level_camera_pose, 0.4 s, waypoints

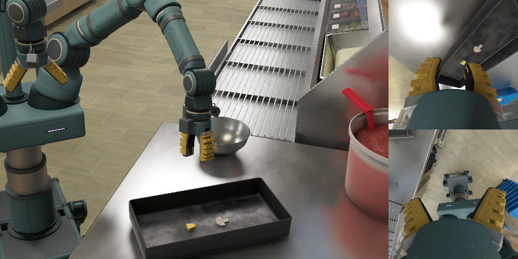R -367 544 1148, 0 100 0, -90 0 -43, 87. L 31 738 1170, 0 97 -23, 73 -16 -67, 44. Camera 885, 2 49 87, 100 -3 0
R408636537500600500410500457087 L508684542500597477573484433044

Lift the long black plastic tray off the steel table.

L507700535493595470535474410042
